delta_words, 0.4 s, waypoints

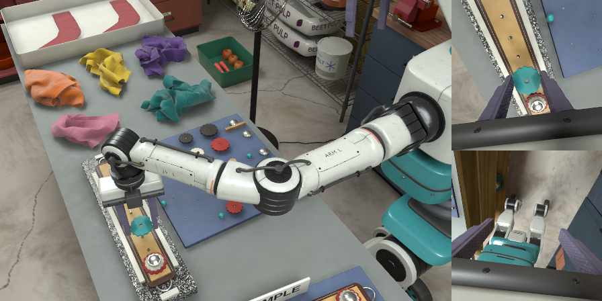R 420 643 1157, 6 95 -31, 83 12 54, 128. L -195 837 589, 1 100 0, 96 -1 28, 52. Base. Camera 923, 0 71 71, 100 0 0

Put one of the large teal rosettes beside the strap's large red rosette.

R right 0 L left 3 down 9 near 2 tipaway 0 close 1 B500500500
